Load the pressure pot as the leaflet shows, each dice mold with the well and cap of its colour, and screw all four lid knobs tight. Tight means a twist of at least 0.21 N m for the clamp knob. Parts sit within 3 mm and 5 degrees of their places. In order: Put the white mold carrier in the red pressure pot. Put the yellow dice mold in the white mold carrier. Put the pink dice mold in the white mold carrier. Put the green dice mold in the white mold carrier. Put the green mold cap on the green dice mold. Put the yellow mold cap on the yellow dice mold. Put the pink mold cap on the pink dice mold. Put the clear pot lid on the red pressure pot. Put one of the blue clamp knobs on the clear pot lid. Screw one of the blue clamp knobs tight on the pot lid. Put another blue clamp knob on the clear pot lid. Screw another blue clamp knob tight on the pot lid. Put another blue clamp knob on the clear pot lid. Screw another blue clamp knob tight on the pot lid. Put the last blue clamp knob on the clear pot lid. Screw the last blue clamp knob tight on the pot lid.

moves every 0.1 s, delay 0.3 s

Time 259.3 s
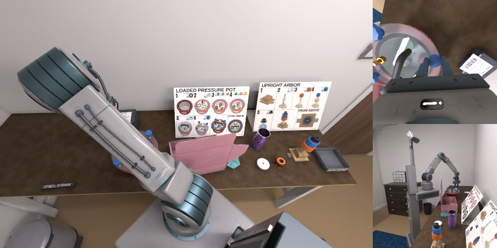C550 R421668369500600500443500582031e446545311 E453550

R501503500499543499500e478519492
R501504500499536499500
R501503500499528500500
R501504500499521500500
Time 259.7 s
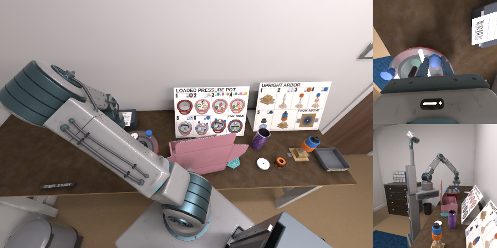C550 R421668369499600501516500599031e440548305 E453550

R501504501499512500500
hold
hold
R502502501500501500517
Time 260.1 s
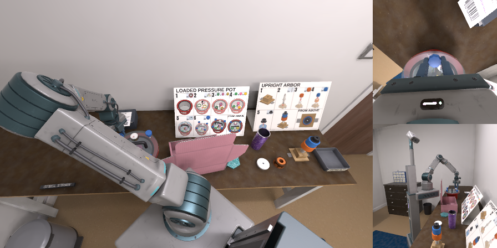C550 R420668369500600500550500587031e435551301 E453550

R502501501
hold
R501500498
hold
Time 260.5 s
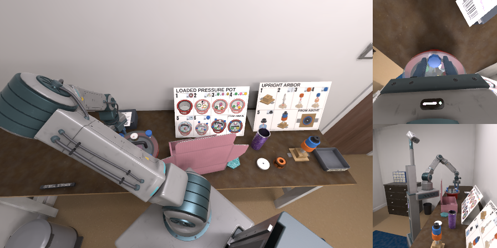C550 R421668369500600500552500586048e435551301 E453550

hold
hold
hold
R501493499
R501485499501500501506
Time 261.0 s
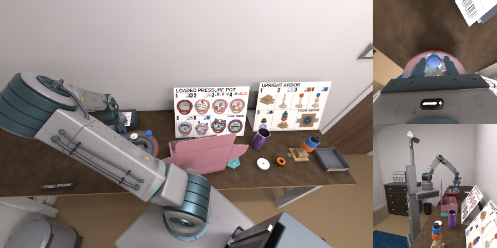C550 R421668369500600500552500585048e435551301 E453550

R500475499505496503500
R500470499511490505509
R499469499520480506500
R500472498526471506512
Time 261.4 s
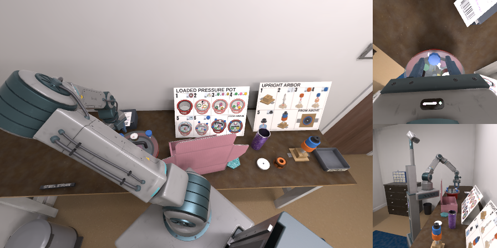C550 R421664369500600501552499586054e437549300 E453550

R502476495528464501500
R505479494527460494505
R504485495526461492500
R501489499524465494500
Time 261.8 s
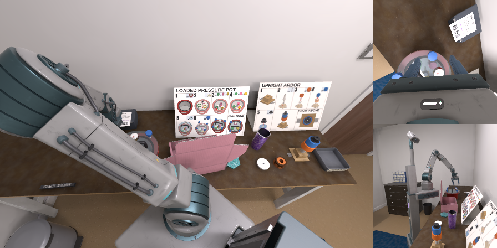C550 R420652369487595528522475594075e450536291 E453550

R499491506518473499500
R496491509513480503500
R494490510509485505500
R493491508507487506500
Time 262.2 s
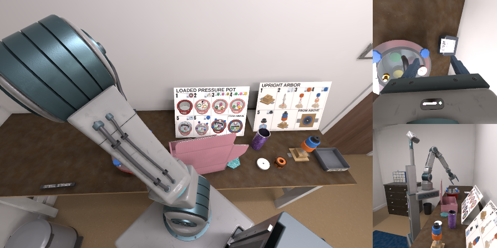C550 R420646368473583550469444577080e465527290 E453550

R494492507506490506500
R497495505504493505500
R499498502
hold
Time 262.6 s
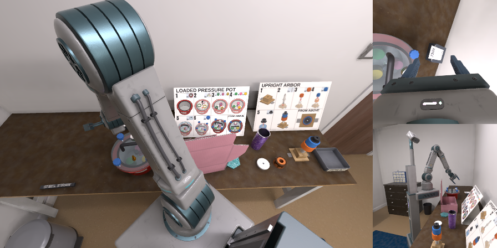C550 R418642372457573552458432560080e477525302 E453550

hold
hold
hold
hold
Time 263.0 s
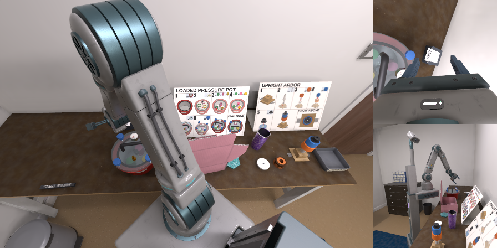C550 R417641373453571552457430557080e480525305 E453550

hold
hold
hold
hold
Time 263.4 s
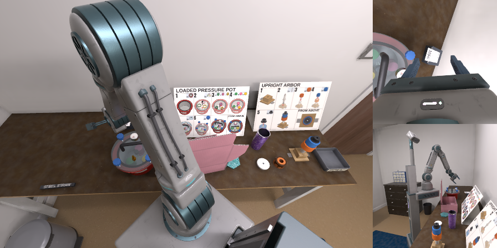C550 R417641373453571552458430557080e480525305 E453550

hold
hold
hold
hold
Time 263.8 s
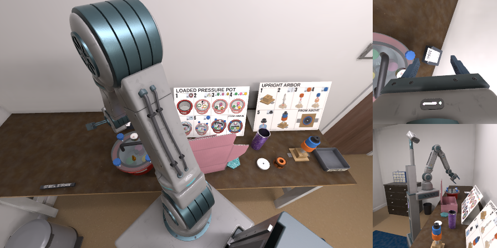C550 R417641373453571552458430557080e480525305 E453550

done
